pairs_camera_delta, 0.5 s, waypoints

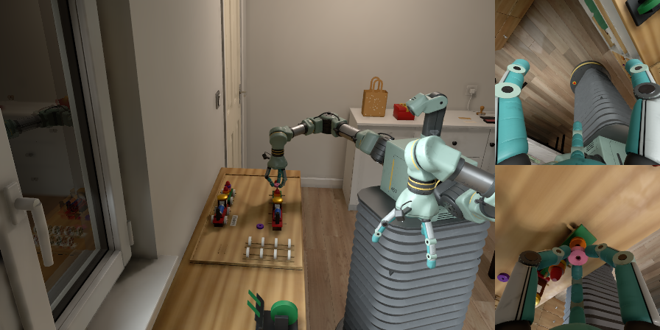R 141 90 1898, 1 92 38, 98 -8 16, 26, tips 0 -20 146, 18 11 146, -19 10 146. L 407 195 990, 0 92 39, -96 -11 27, 142, tips 0 82 147, 71 -41 147, -71 -41 147. Base. Camera 1697, 0 -92 -39

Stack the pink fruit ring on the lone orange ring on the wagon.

R: position x=+0 y=+25 z=+11 grip=-1 thumb thumb_x=+0 thumb_y=-1 thumb_z=+0 index index_x=+1 index_y=+0 index_z=+0 middle middle_x=-1 middle_y=+0 middle_z=+0 | L: position x=+0 y=+0 z=+0 rotation rx=-0.1 ry=+0.4 rz=+0.3 | base forward=+1 left=+0 turn_left=+0.0
